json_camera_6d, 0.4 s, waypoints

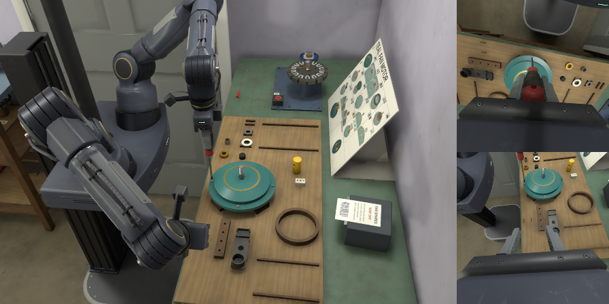R -81 171 943, 16 6 98, 98 6 -17, 50. L -56 -33 1181, 7 75 66, 6 -66 75, 31. Base. Camera 958, -6 -75 -66
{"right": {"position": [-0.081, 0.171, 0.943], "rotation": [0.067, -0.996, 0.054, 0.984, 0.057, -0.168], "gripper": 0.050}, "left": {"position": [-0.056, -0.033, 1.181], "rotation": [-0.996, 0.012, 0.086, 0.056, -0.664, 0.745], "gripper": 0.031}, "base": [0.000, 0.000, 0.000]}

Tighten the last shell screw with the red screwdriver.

{"right": {"position": [-0.081, 0.172, 0.943], "rotation": [0.068, -0.996, 0.053, 0.984, 0.059, -0.167], "gripper": 0.050}, "left": {"position": [-0.058, -0.034, 1.183], "rotation": [-0.663, 0.525, -0.533, -0.746, -0.405, 0.529], "gripper": 0.000}, "base": [0.000, 0.000, 0.000]}
